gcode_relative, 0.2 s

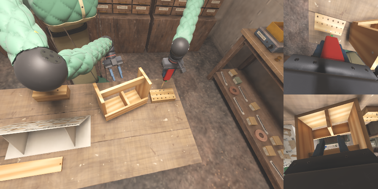R 483 82 165, 76 -9 -65, 12 99 0, 40. L 655 330 231, 0 1 -100, -42 -91 0, 42. Base. Camera 950 -181 868, -35 39 -85, 58 80 13

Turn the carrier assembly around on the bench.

T1 G91 G1 X21.5 Y-4.0 Z-26.8
T2 G91 G1 X0.0 Y0.0 Z0.0 A0.0 B0.0 C0.0 S32.0
